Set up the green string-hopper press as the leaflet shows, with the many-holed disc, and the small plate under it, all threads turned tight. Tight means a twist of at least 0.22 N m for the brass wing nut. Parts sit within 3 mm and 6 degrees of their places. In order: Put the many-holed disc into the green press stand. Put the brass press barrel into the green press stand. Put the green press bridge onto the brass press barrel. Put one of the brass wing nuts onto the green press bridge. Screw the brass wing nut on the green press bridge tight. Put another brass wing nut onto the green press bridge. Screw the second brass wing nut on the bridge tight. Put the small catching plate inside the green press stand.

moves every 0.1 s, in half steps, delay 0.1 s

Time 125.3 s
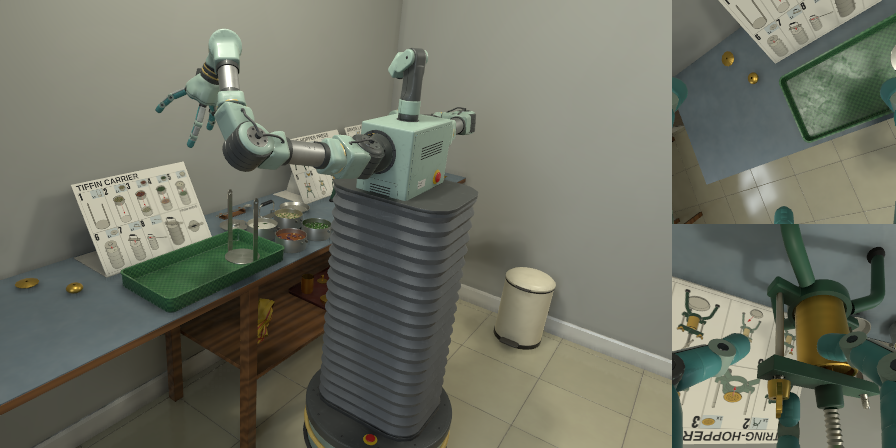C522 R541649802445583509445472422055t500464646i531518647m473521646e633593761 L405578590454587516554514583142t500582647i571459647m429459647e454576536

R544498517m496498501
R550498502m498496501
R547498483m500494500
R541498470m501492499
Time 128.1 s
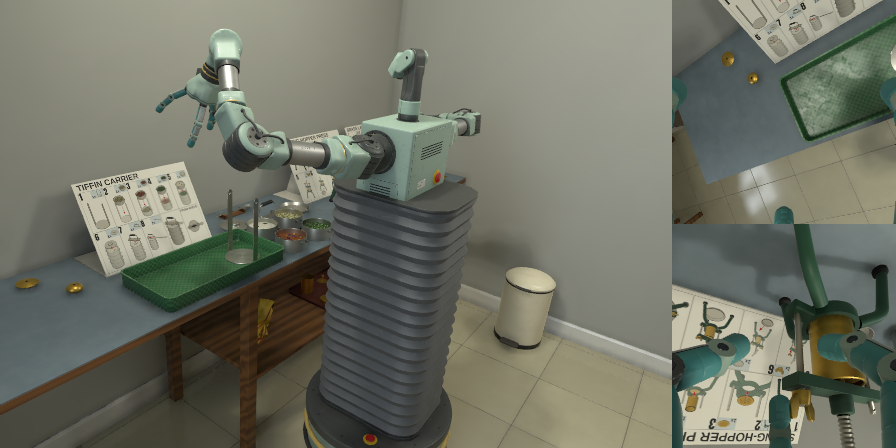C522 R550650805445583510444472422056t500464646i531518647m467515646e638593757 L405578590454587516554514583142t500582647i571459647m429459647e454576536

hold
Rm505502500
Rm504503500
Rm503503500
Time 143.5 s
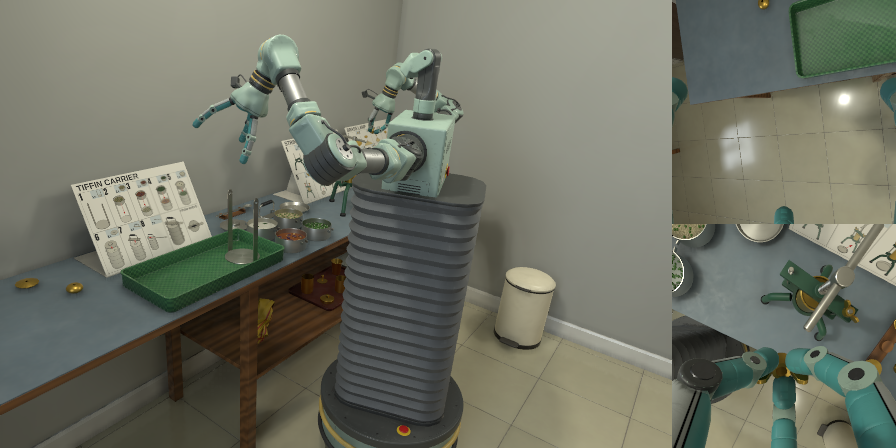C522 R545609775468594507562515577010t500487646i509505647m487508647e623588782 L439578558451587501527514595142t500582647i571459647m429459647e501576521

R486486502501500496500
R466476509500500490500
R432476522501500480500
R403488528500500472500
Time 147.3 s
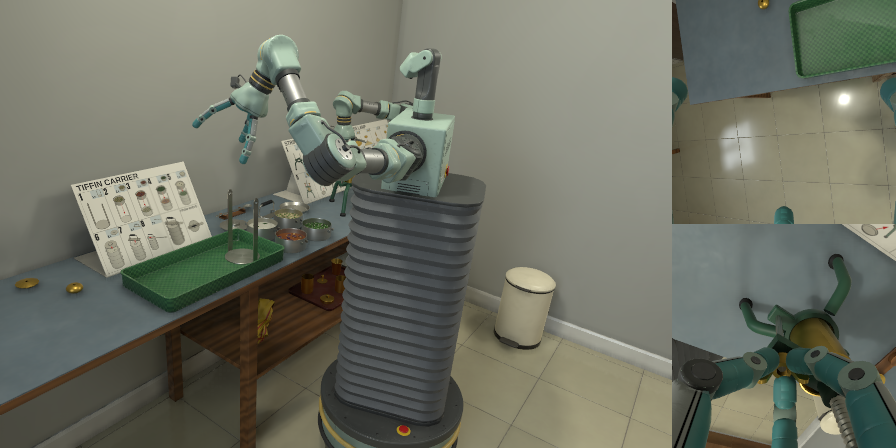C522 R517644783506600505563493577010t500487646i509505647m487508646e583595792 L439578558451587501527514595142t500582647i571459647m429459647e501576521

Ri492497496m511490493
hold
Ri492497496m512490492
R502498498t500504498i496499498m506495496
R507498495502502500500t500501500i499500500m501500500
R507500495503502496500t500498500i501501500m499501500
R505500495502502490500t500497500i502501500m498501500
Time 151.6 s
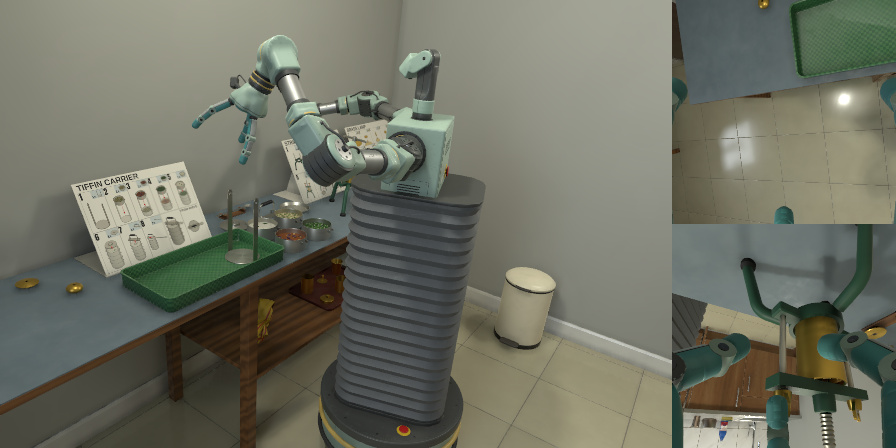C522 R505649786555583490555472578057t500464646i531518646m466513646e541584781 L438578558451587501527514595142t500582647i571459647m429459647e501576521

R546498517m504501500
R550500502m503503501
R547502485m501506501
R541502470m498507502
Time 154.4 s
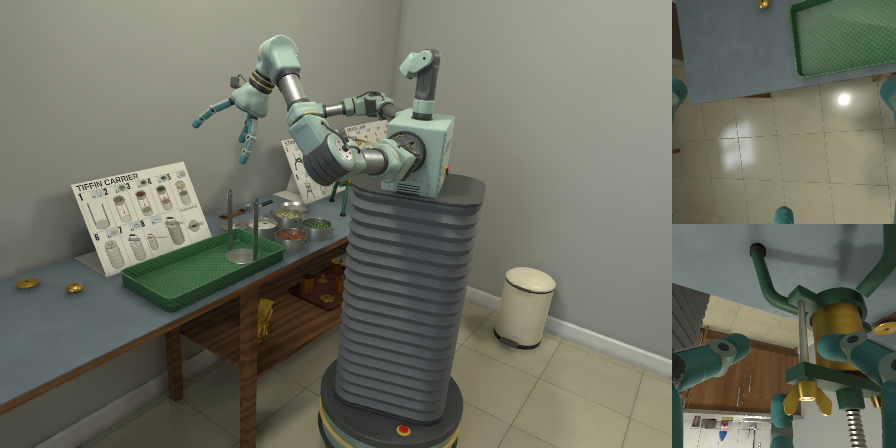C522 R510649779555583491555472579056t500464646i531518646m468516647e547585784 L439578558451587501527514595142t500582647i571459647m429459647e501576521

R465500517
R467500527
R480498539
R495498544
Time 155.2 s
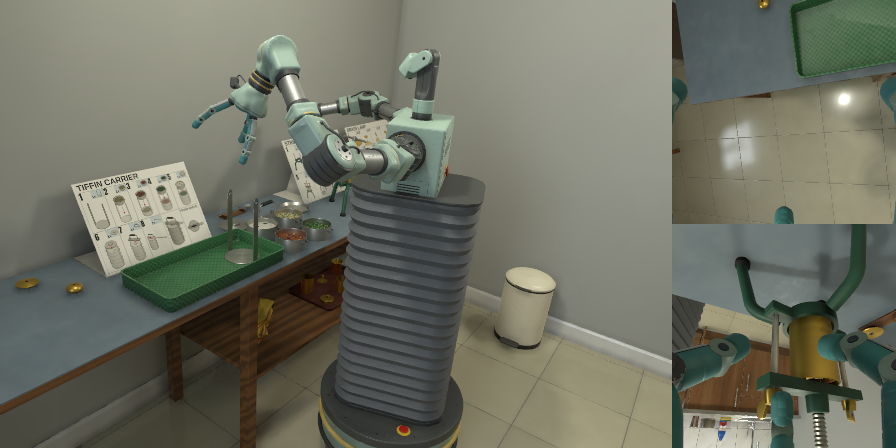C522 R507649788555583491555472578053t500464646i531518646m472514645e542584781 L438578558451587501527514595142t500582647i571459647m429459647e502576521

R550500491m499505501
R544498476m497504501
R532498460m496504502
R515498454m494502502
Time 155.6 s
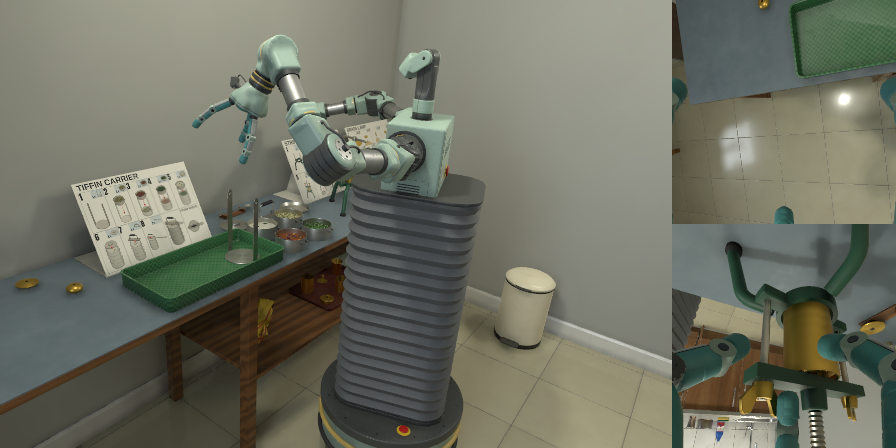C522 R514650788555583491555472579053t500464646i531518646m475519645e549584784 L439578558451587501527514595142t500582647i571459647m429459647e502576521

R497498451m494502502
R480498457m494501501
R467498467m495500501
R458498481m496498500
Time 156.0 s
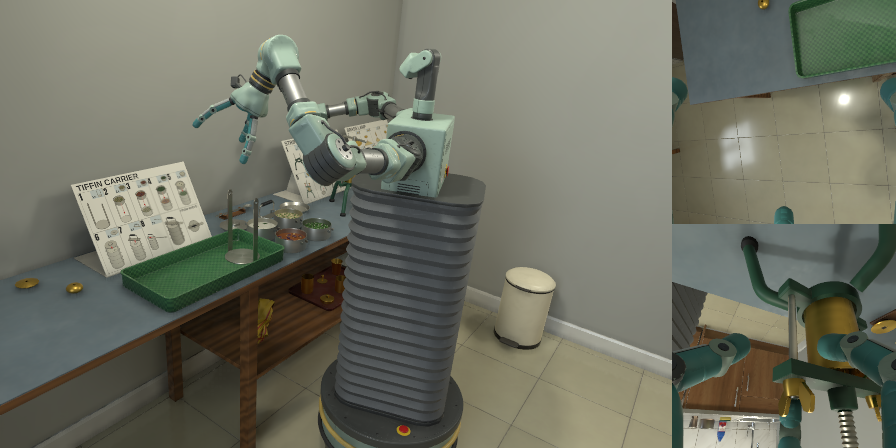C522 R513650781555583491555472579058t500464646i531518646m470524647e550585785 L439578558451587501527514595142t500582647i571459647m429459647e501576521

R456498499m498496500
R457496514m500494499
R467496529m502492499
R481498542m504492498
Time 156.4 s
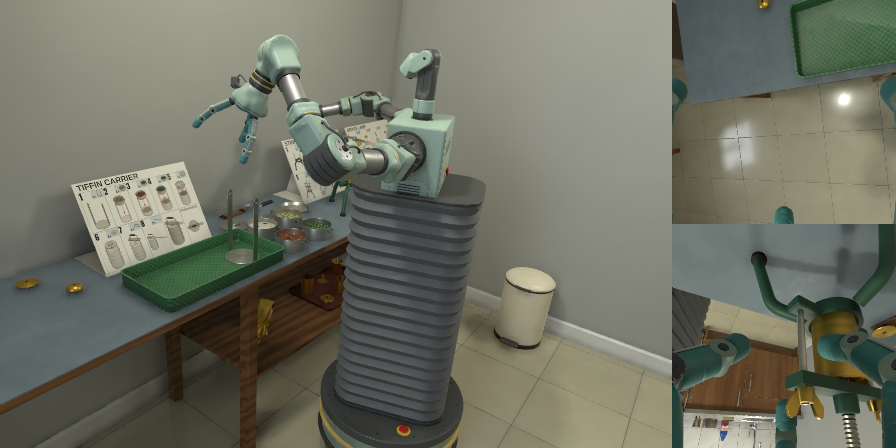C522 R507650780555583490555472579061t500464646i531518646m463522648e544585782 L439578558451587501527514595142t500582647i571459647m429459647e501576521

R499498548m506494498
R515498547m507497498
R531498537m506498499
R543498525m505499500
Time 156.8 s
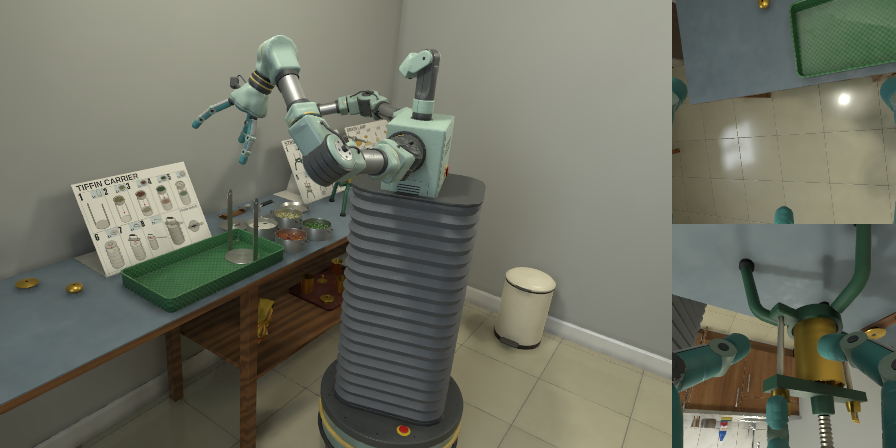C522 R506650787555583490555472578056t500464646i531518646m466513646e541584781 L438578558451587501527514595142t500582647i571459647m429459647e501576521

R551500510
R552502494m502504501e549508522
R544502476m500506501e544510519
R534502463m497508502e530516515
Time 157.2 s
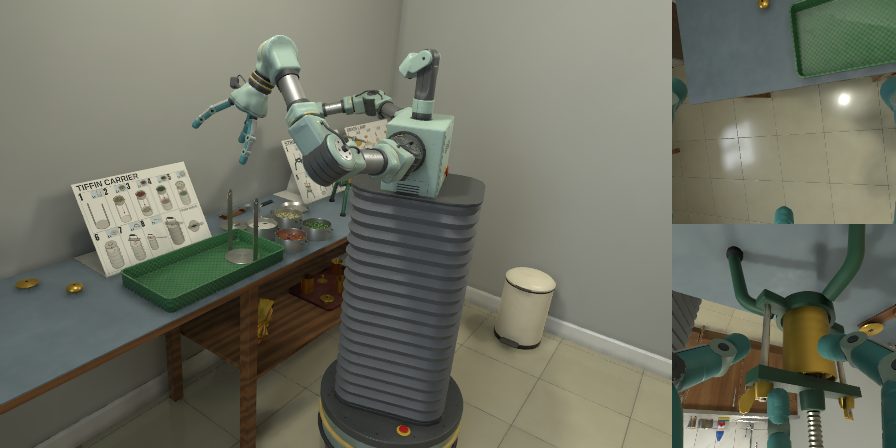C522 R512649788555583491555472579051t500464646i531518646m474511645e546584783 L438578558451587501527514595142t500582647i571459647m429459647e502576521

R517500454m495508502e511510506
R499498451m493506502
R484498459m492503502
R479498468m493502501
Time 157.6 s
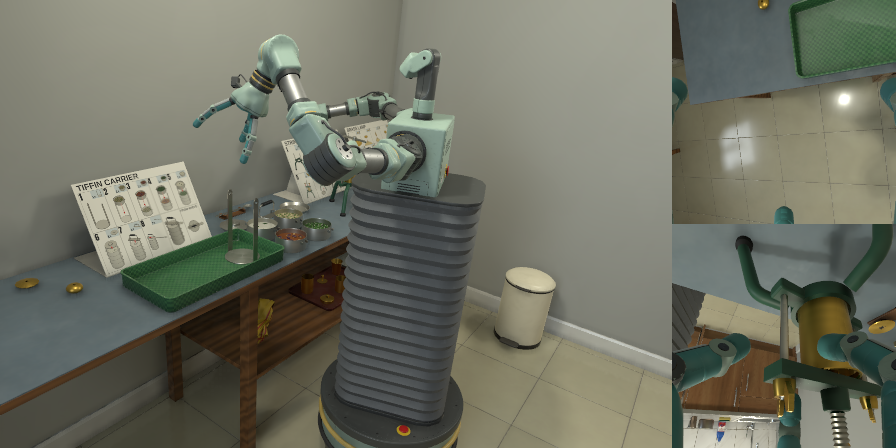C522 R514650783555583491555472579056t500464646i531518646m473522646e551585785 L439578558451587501527514595142t500582647i571459647m429459647e502576521

R481498481
R485496490m498498500
Rm500496500
R496496497m501494500
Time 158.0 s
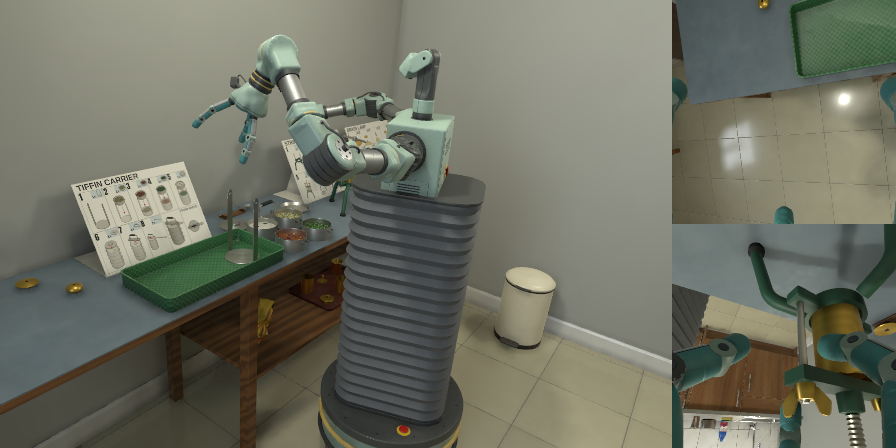C522 R511650780555583491555472579060t500464646i531518646m467526647e548586784 L438578558451587501527514595142t500582647i571459647m429459647e501576521

Rm502493499
Rm502492499
Rm503491499
Rm503490499
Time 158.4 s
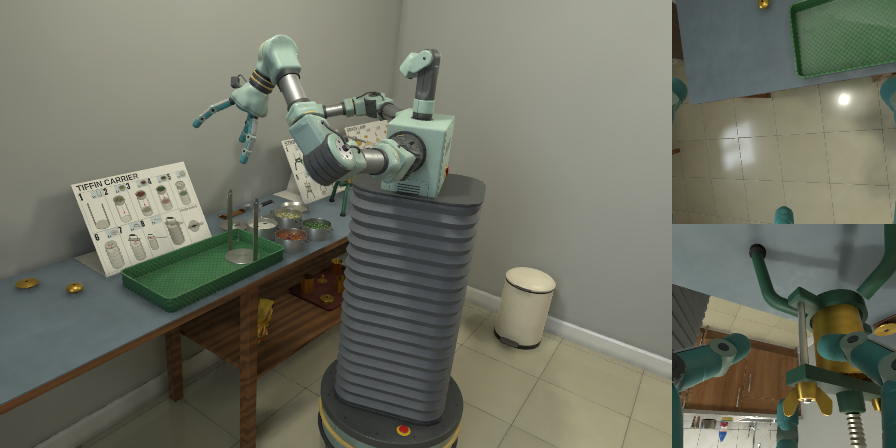C522 R511650780555583491555472579059t500464646i531518646m466522647e547585784 L439578558451587501527514595142t500582647i571459647m429459647e501576521

hold
Rm504493498
hold
Rm505496498
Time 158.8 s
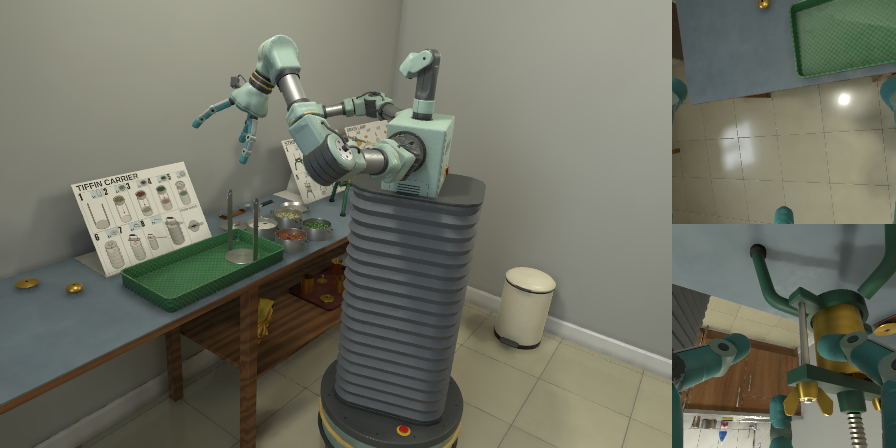C522 R511650779555583491555472579057t500464646i531518646m467516647e547585784 L439578558451587501527514595142t500582647i571459647m429459647e501576521

Rm505498499
hold
Rm504499499
Rm504500499
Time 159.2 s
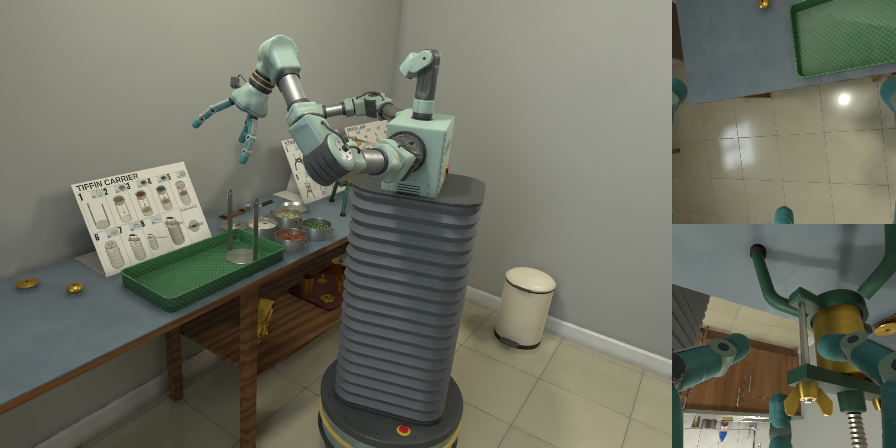C522 R511650779555583491555472579056t500464646i531518646m468515646e547585784 L439578558451587501527514595142t500582647i571459647m429459647e501576521

R502488500t500508500i494496500m502502500
R504472501t500512500i490494500m501503500
R508452501507502509500t500512500i490494500
R514438502521502523500t500511500i490494500
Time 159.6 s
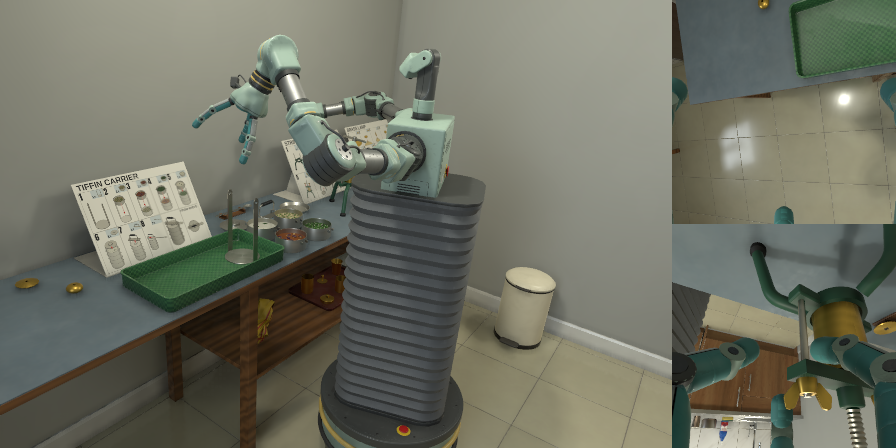C522 R511647780555583491555472578043t500475647i523513646m468517646e548584784 L438578558451587501527514595142t500582647i571459647m429459647e501576521

R522438501534502540500t500500499i499499499m504499499
R532446501544504553500t500504498i494496497m511494498
R534462501544504555500t500503500i498499500m502499500
R532476503537504548500t500503501m506496501
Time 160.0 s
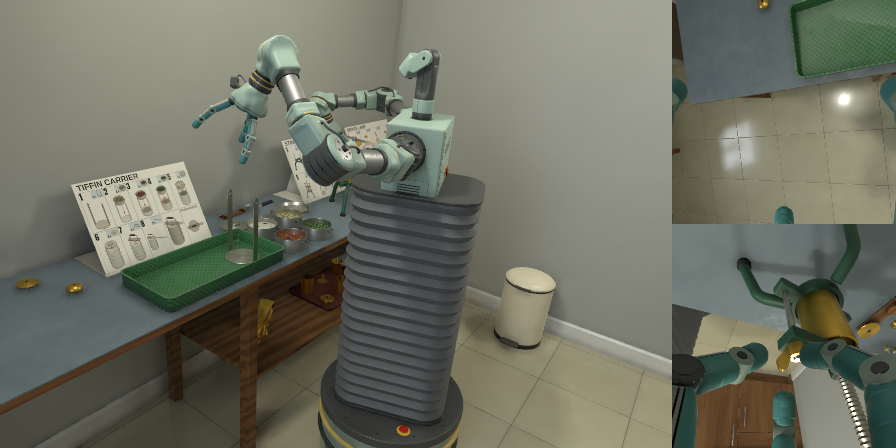C522 R513640780537593506562471573031t500479645i518510645m475515645e558581787 L438578558451587501527514595142t500582647i571459647m429459647e502576521

R524488504527502535500t500502501i499500502m508495501
R514494502i498499501m509495501
Rt500503499i497498499m502499499
Rt500507497i490494495m505497496
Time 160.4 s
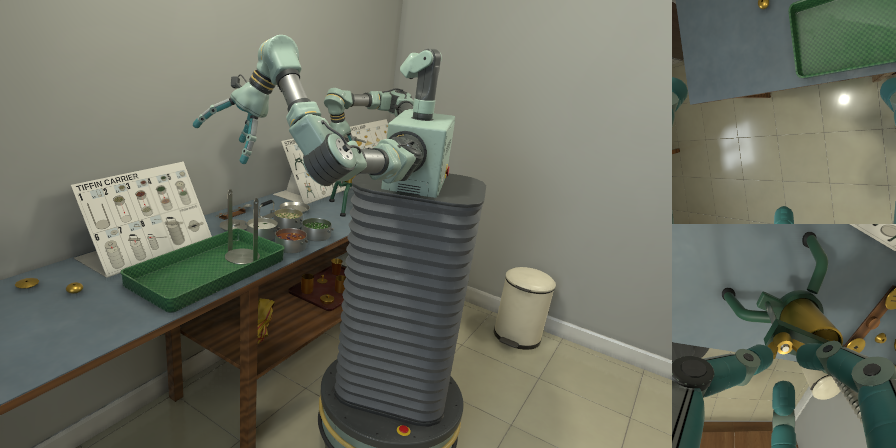C522 R516638781520596519568472568023t500482646i516509647m482511647e571582790 L439578558451587501527514595142t500582647i571459647m429459647e501576521

Rt500499500i500499500m503499500
Ri503501501
Rt500496502
Ri502502501
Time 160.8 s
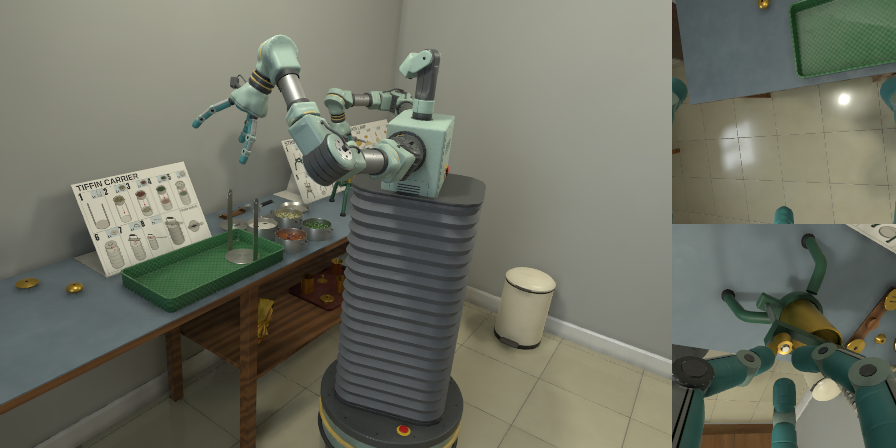C522 R516638781519596520568472568019t500483646i514508646m484510646e572583790 L438578558451587501527514595142t500582647i571459647m429459647e501576521

R502500500500502500500
R502512500502506502500
R502526502504514503500
R502536502505522505500
R502534502505530507500
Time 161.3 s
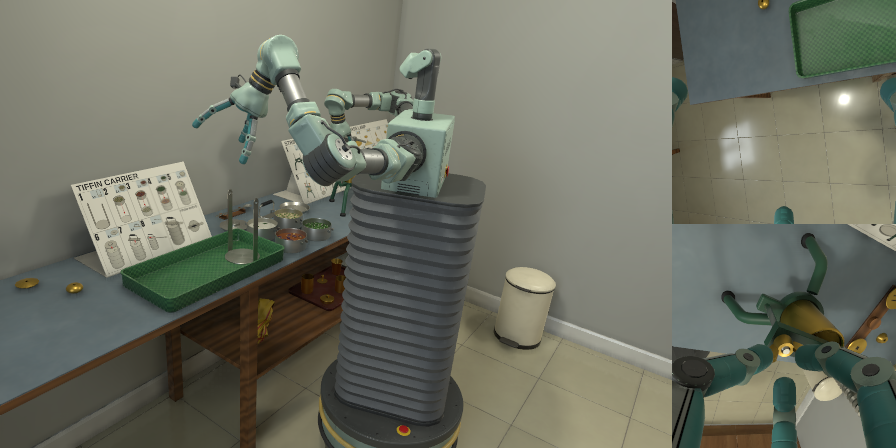C522 R516639781519596520570472566020t500482647i516509646m485509647e572583790 L438578558451587501527514595142t500582647i571459647m429459647e501576521

R502524502507536507500
R502514502507540509500
R501504504509544509500
R499500504509546509500
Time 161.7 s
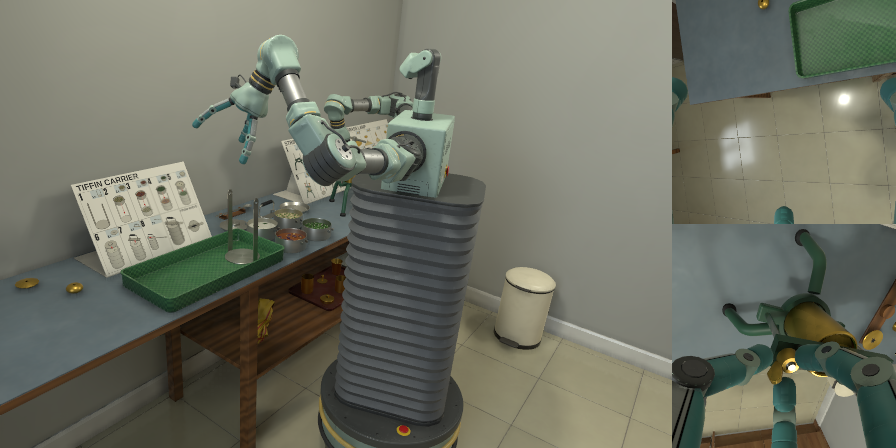C522 R516644782520596519583473549020t500482647i516509646m485509647e572587791 L438578558451587501527514595142t500582647i571459647m429459647e501576521

R499498504511546510500
R500498502511546510500
R502498502511546510500
R502498502509546509500m500499500
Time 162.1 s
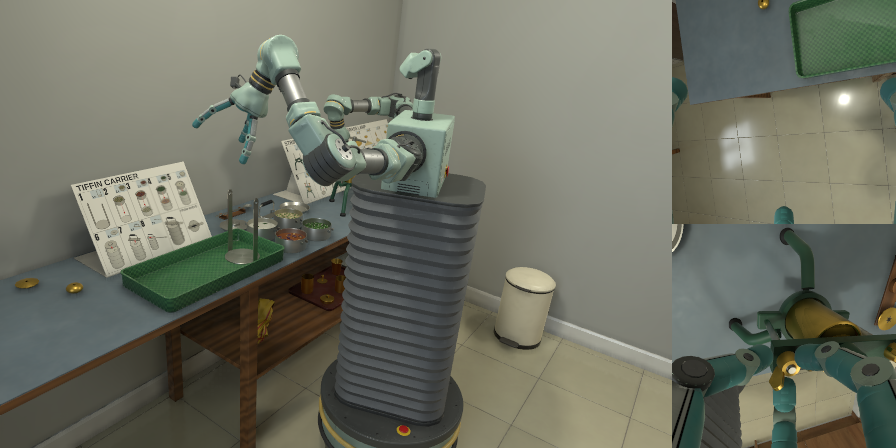C522 R516644782520596520593475529020t500482647i516509646m485510647e572587791 L438578558451587501527514595142t500582647i571459647m429459647e501576521

R502498502509546509500
R504498503509546509500
R504498503509546509500
R504496503511546510500
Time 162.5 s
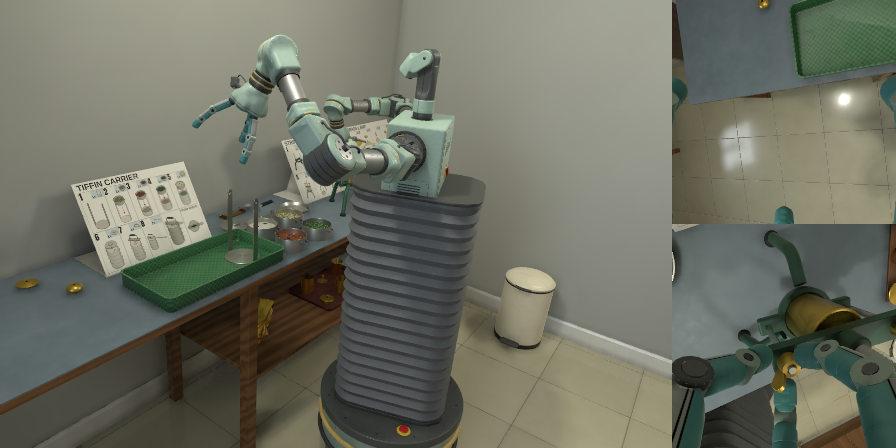C522 R516644783520596519598479504021t500482647i517508646m484510647e572588791 L439578558451587501527514595142t500582647i571459647m429459647e501576521

R501496504511546510500i498503501m500498500
R504496503511546510500
R504496503509546509500i498504500m501497499
R504498503509546509500i498504500
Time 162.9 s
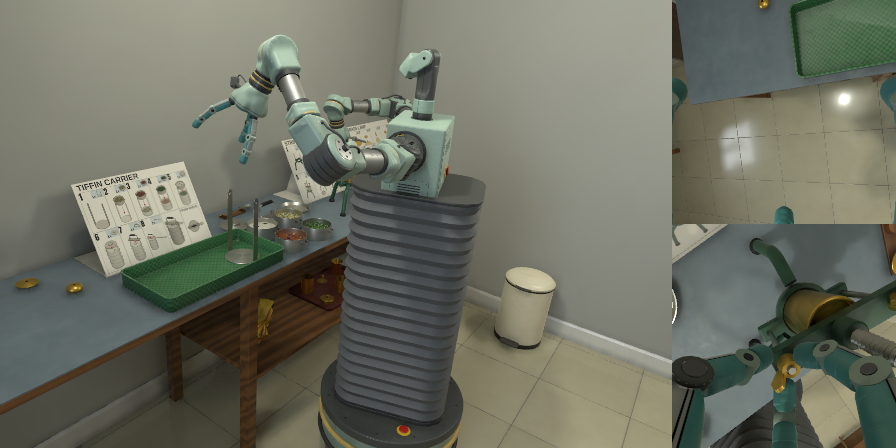C522 R516644783520596520597485479021t500482647i516507647m484510647e572589791 L438578558451587501527514595142t500582647i571459647m429459647e501576521

R504498503509546509500m501497499
R504496503511546510500i498504500
R504496503511546510500i498504500
R504496503511546510500m501497499
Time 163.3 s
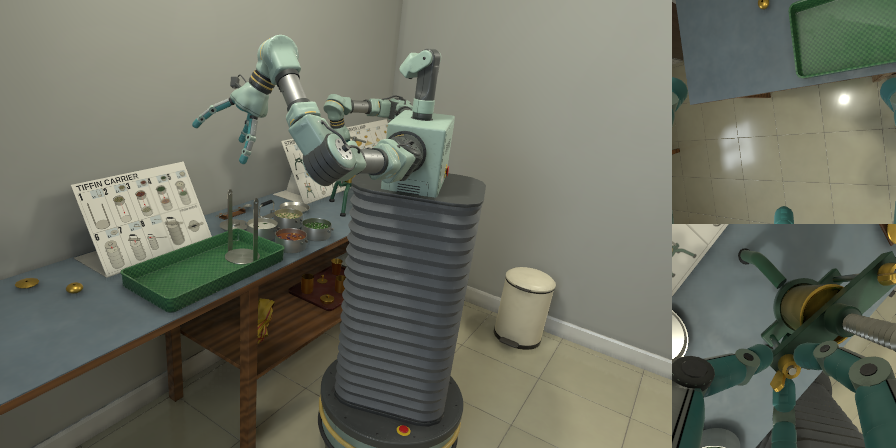C522 R516644784520596519589491455020t500482647i516508647m484509647e572590791 L439578558451587501527514595142t500582647i571459647m429459647e501576521

R504496503509546509500
R504496503509546509500i498504500m502497499e502498500
R506498503509546509500
R506496501511548510500e500490498
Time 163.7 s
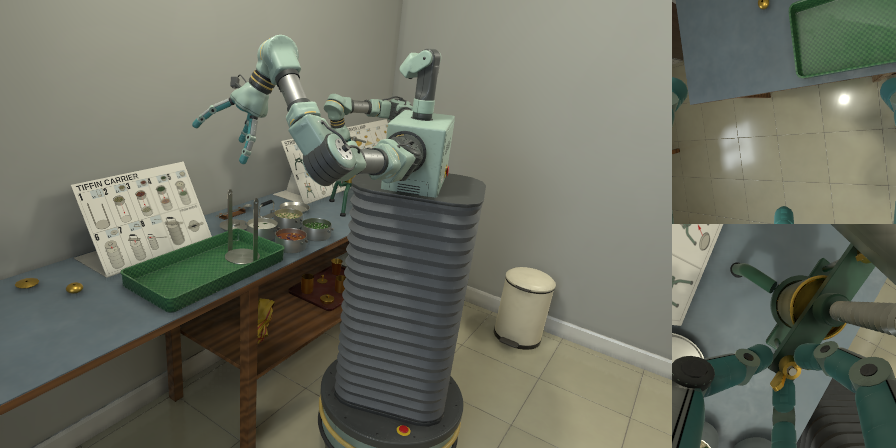C522 R516644784520596520576498435021t500482647i516508647m484509647e573591791 L439578558451587501527514595142t500582647i571459647m429459647e501576521

R506498501511548510500i498505500
R506496501511548510500i498505499
R506496501509546509500m503496498
R506496501509544509500
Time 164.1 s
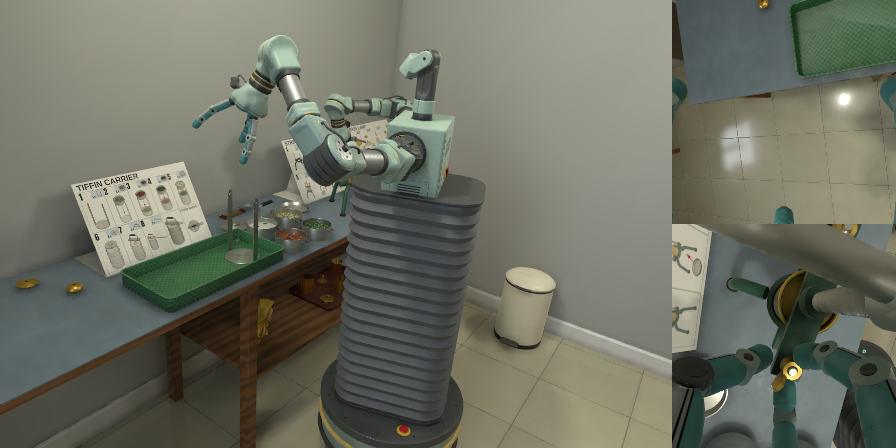C522 R517644785520596520554506416021t500482647i516507646m483510647e573590791 L438578558451587501527514595142t500582647i571459647m429459647e501577521

R504498501507536509500i498507500
R504498499505528507500m504494498e500498500
R504498499505522505500
R502496498504518503500i497508501m504493498
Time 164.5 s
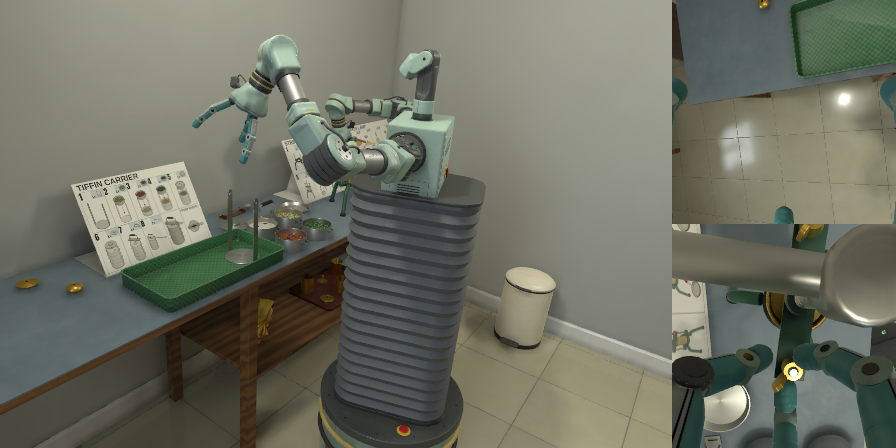C522 R517644785519596519538511408021t500482647i516507646m483511647e574591791 L439578558451587501527514595142t500582647i571459647m429459647e501577521

R502498498504518503500
R502498498504516503500i497509501m505492497
hold
Ri497510501m505491497
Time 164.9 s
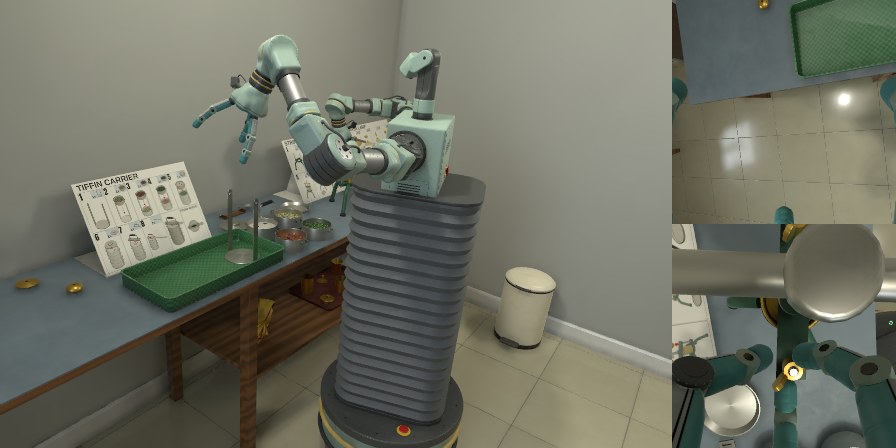C522 R517644785520596519529513405021t500482647i516507646m483511647e574590791 L439578558451587501527514595142t500582647i571459647m429459647e501576521

Rm505491496
Ri497511501
Rm505490496
Rm506490496
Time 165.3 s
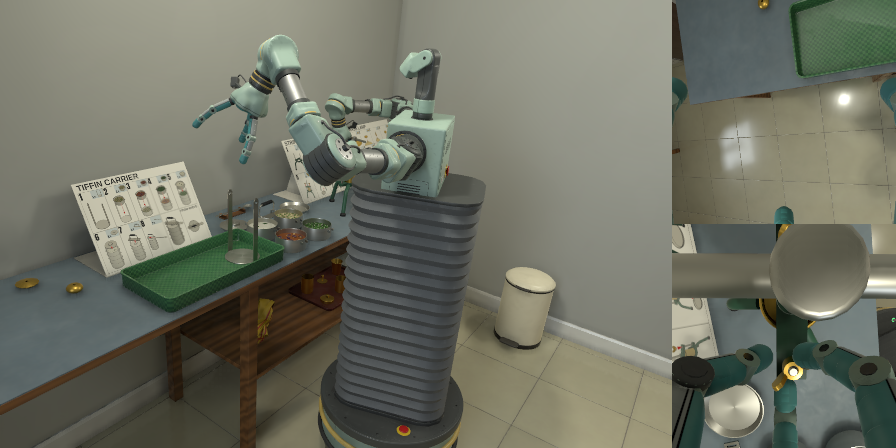C522 R517644785520596520527514405021t500482647i516507647m484511647e574590791 L439578558451587501527514595142t500582647i571459647m429459647e501576521

R502498500502504502500i497512500
R504498501503512505500
R504498501505524507500i496512500m506489495
R504498499507532507500i496512501
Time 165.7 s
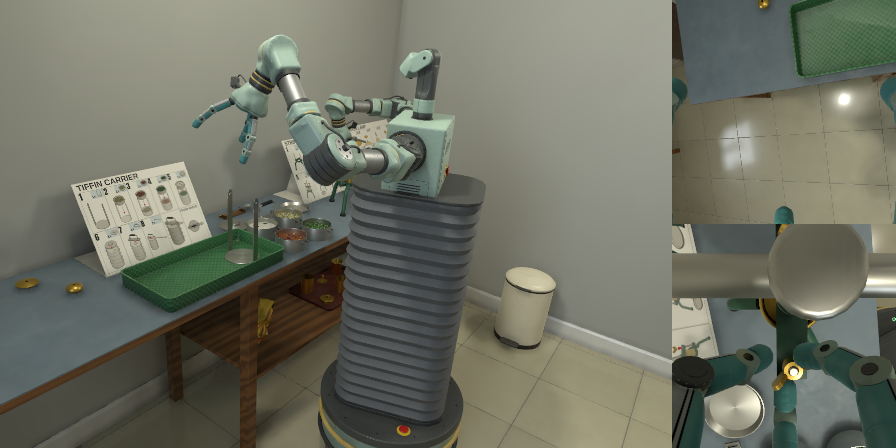C522 R517644785520596520526514405021t500482647i516508646m484511647e574590791 L439578558451587501527514595142t500582647i571459647m429459647e501576521

R504498499507534507500
R504498499505526505500i496513501
Rm507488495
hold
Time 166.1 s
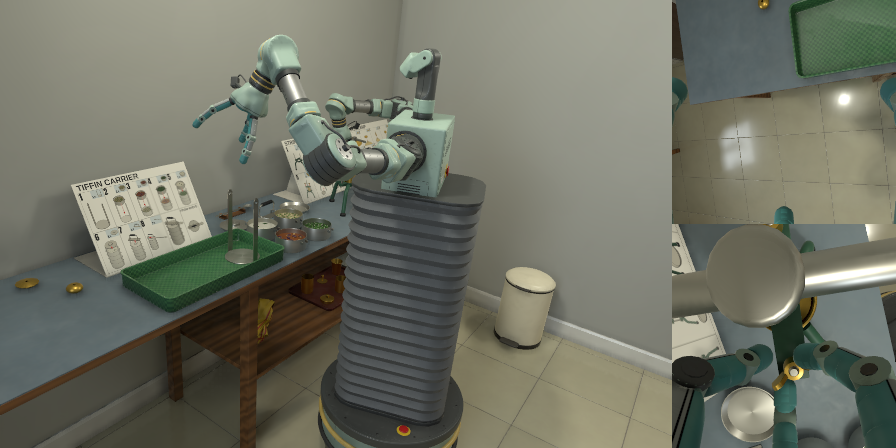C522 R518643785520596520511518402021t500482647i516508646m483511647e574591791 L439578558451587501527514595142t500582647i571459647m429459647e501576521

hold
Ri497514500m508487494
hold
R502498498500500500500
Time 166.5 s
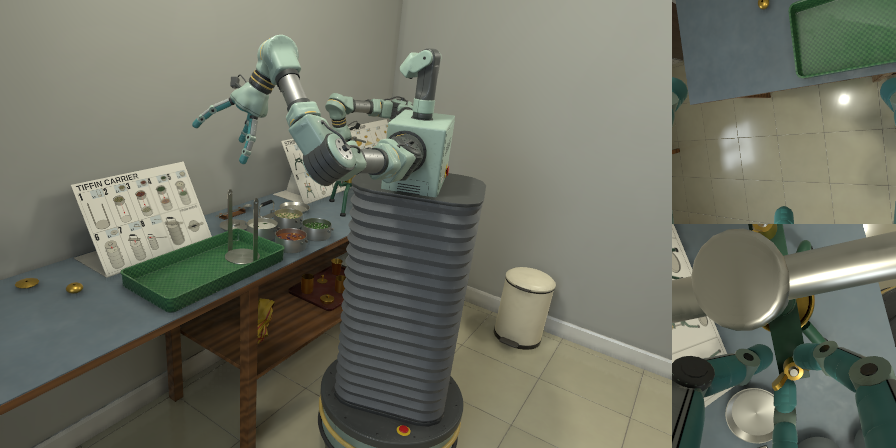C522 R518643785520596519508518402021t500482647i516508646m483511647e574591791 L439578558451587501527514595142t500582647i571459647m429459647e501576521

R500498498498488498500i496515501m508486494
R500496498495472495500m508486493
R498486498491450493500
R496470497488438488500m509487493
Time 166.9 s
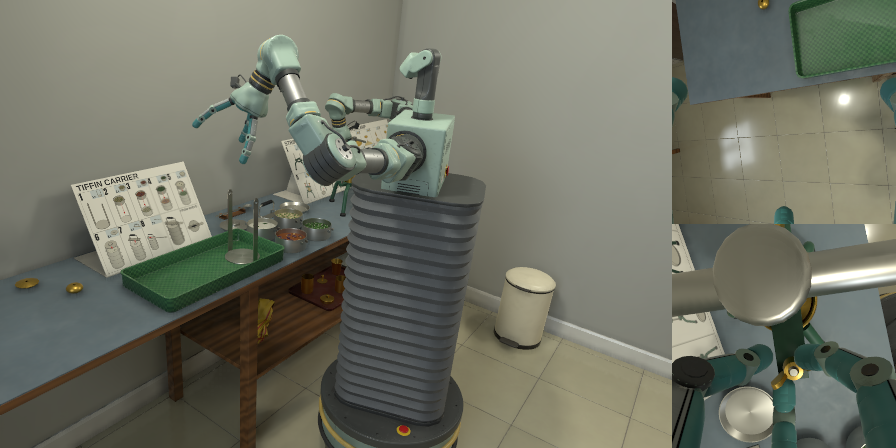C522 R518643785520596519516516403021t500482647i515509647m483509647e574591791 L438578558451587501527514595142t500582647i571459647m429459647e501576521

R498440498489444490500e494456497
R499410496491456493500i497510500e495434495
R503384496493460493500m508492495e494408489
R505374497491454491500i501494499m499504502e496394483
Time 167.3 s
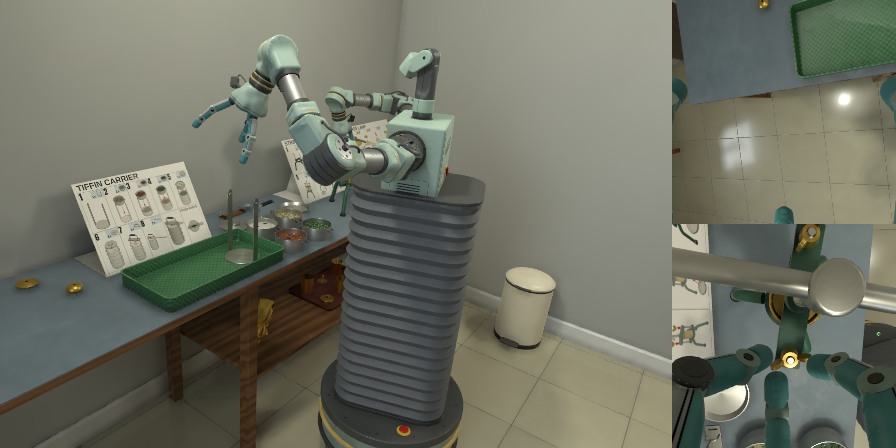C522 R517635785519596519545509411019t500482647i512522647m490498641e574585791 L438578558451587501527514595142t500582647i571459647m429459647e502576521

R507378497488436486500i503488499m494510505e499394480
R507388495484422483500i502490499m494510505e501410480
R509402493483410481500i502494500m496506503e501422480
R512420490481406479500
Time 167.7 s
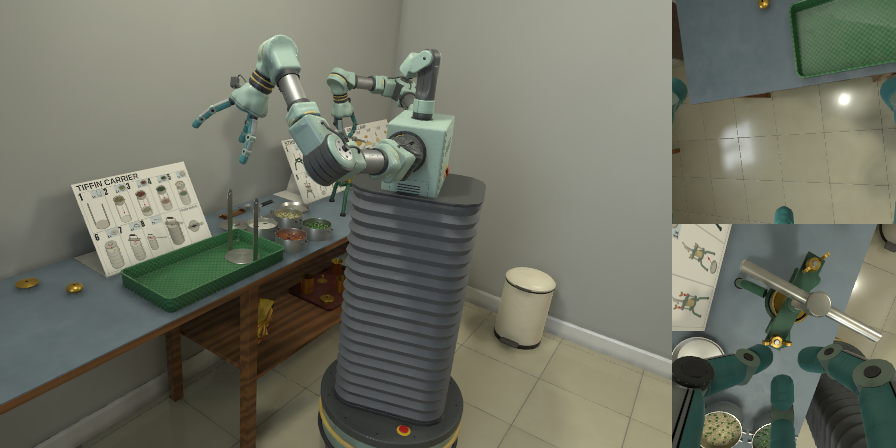C522 R517617784519596520572500431019t500482647i515511647m486507646e574570788 L438578558451587501527514595142t500582647i571459647m429459647e501576521

R512468488481402479500i500498500
R512520488481402479500
R509564491481402479500
R507584495479404481500
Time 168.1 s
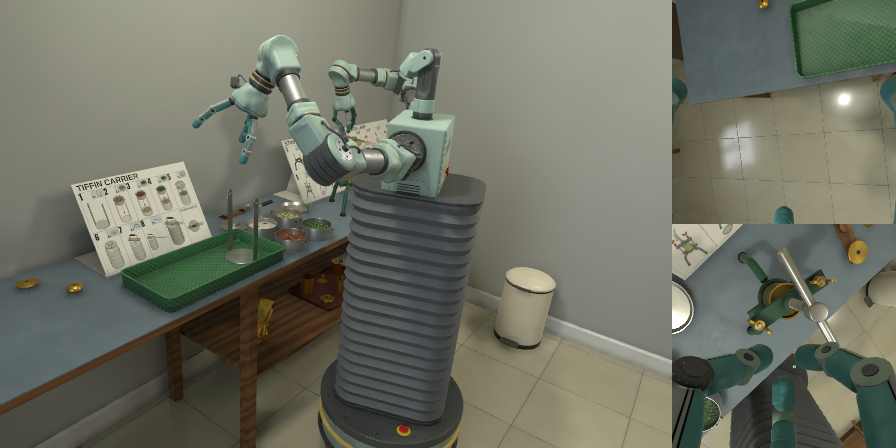C522 R519612782520596520596485476020t500482647i516509647m485508647e575563787 L439578558451587501527514595142t500582647i571459647m429459647e501576521

R507600497480410483500
R507608495482422485500
R507602495489446490500
R505586495
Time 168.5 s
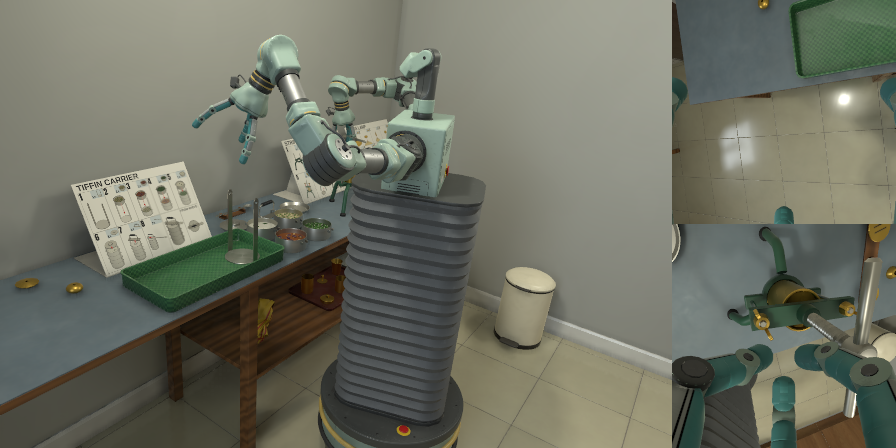C522 R519628782520596520594476524019t500482647i515509647m485508647e576569788 L438578558451587501527514595142t500582647i571459647m429459647e501576521

R505554497
R502528498498496500500
hold
hold
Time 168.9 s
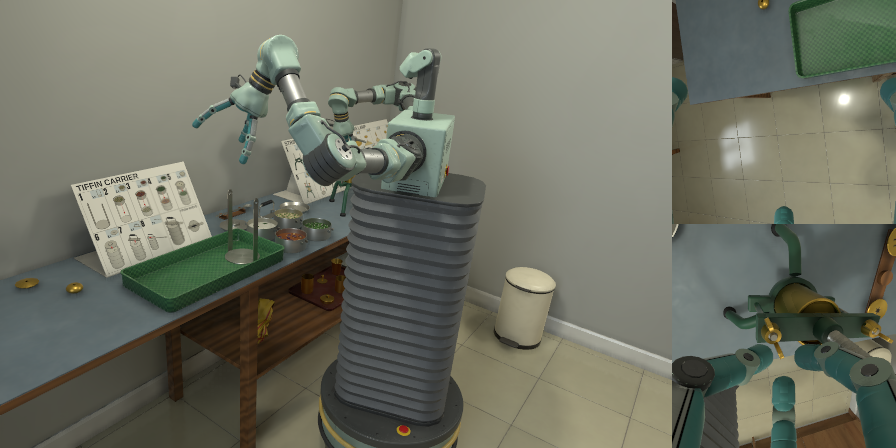C522 R520637781520596520591475532020t500482647i515509647m485508647e575574789 L438578558451587501527514595142t500582647i571459647m429459647e501576521

hold
hold
R502506500502506502500
R502516500504514503500
R500524500505528507500
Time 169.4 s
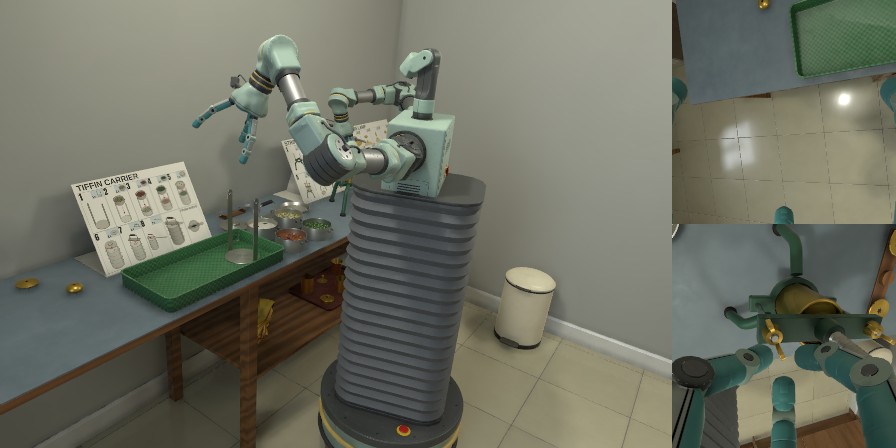C522 R519638781520596519592475531020t500482647i515509647m485508647e575574790 L439578558451587501527514595142t500582647i571459647m429459647e501576521

R500528498509540509500
R498526498510548512500
R499524496511552510500
R499516496511552510500
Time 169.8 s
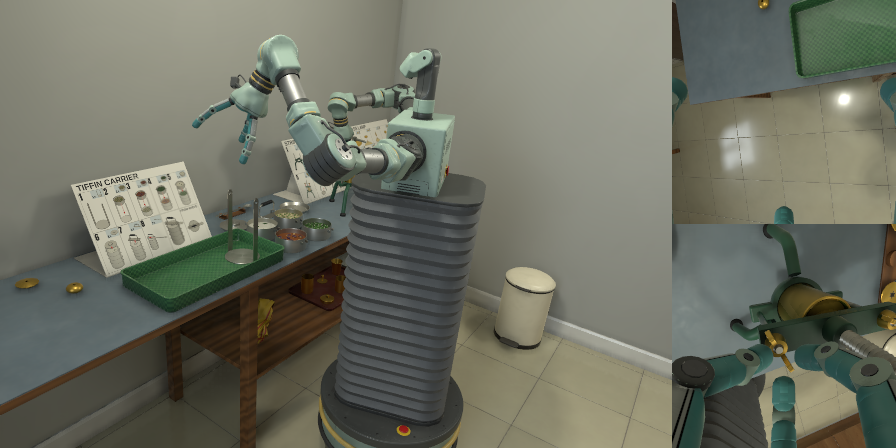C522 R519642781519596520597478511020t500482647i515509647m485508647e575577790 L438578558451587501527514595142t500582647i571459647m429459647e501576521

R500510498511550510500
R500504498511548510500
R500500500508546511500
R498498498509546509500
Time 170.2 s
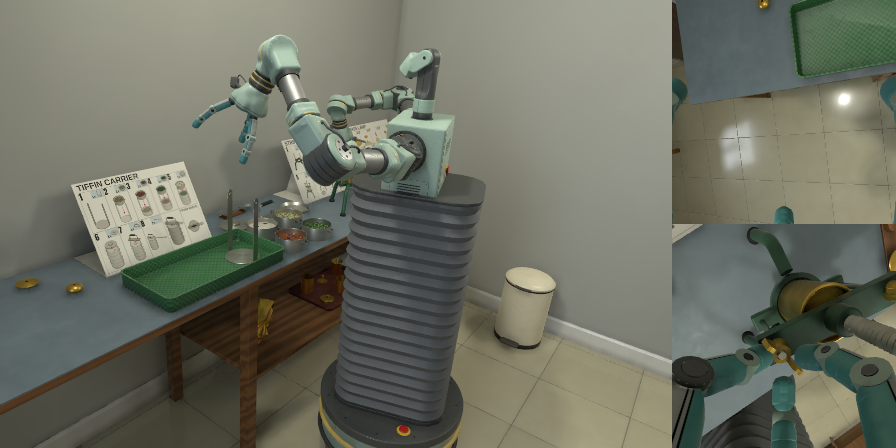C522 R519644781520596520597483484020t500482647i515509647m485508647e574579790 L438578558451587501527514595142t500582647i571459647m429459647e501576521

R498498500509546509500
R498498500509546509500
R498498500511546510500
R498498502511546510500
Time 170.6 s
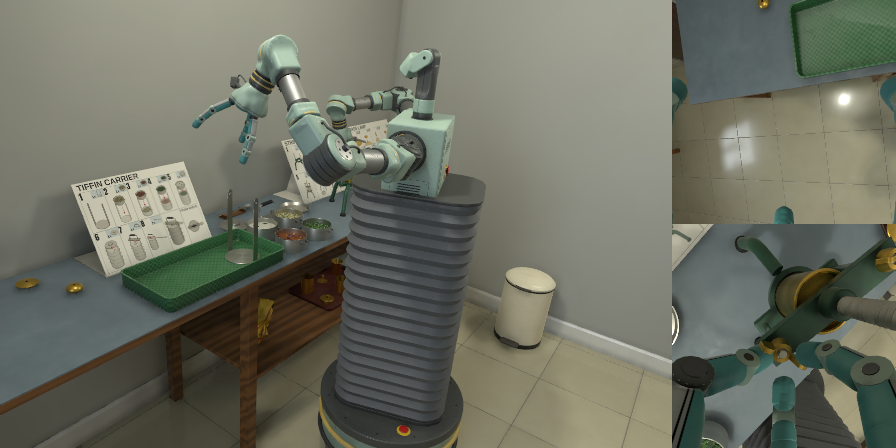C522 R518644780520596519591489460021t500482647i518509647m485508647e573580790 L438578558451587501527514595142t500582647i571459647m429459647e501576521

R499498504511546510500i496501499
R501498504509538509500i494501498
R501498506507530507500i492501498
R504498501500498500500i490501497
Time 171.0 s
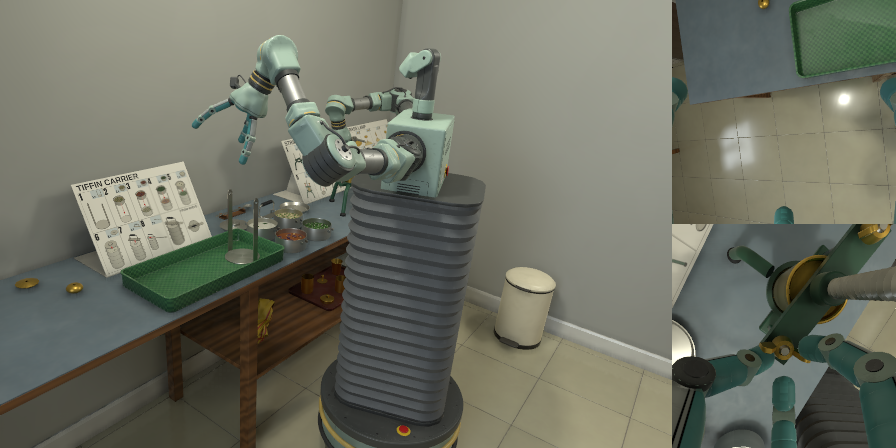C522 R517644780520596519580495441023t500483646i523508648m485508647e573581790 L438578558451587501527514595142t500582647i571459647m429459647e501576521

Rt500498500i488501497
Ri487501497
Ri487501496
R504498503500500500500i486502496
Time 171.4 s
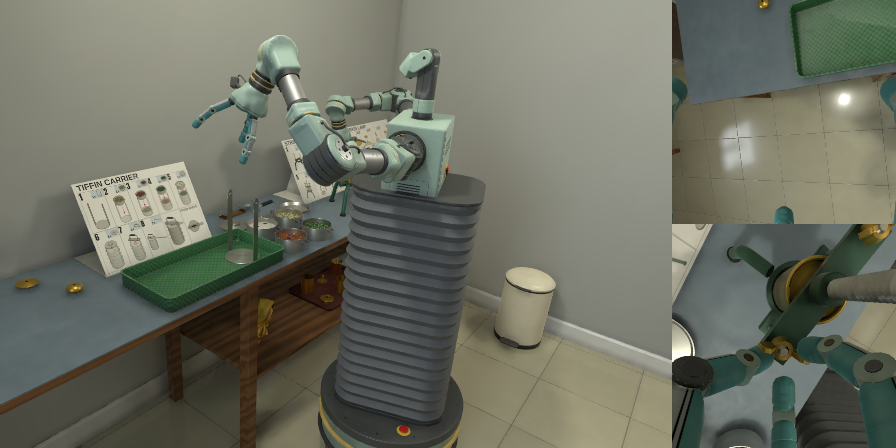C522 R517645780520596519582494443022t500482646i521508648m485508647e573581790 L438578558451587501527514595142t500582647i571459647m429459647e501576521

Ri485502496
R503496505502508502500t500498501i484502496
R505496509506514503500i483502495
R504496511507522505500i482502495
R503498509507524505500
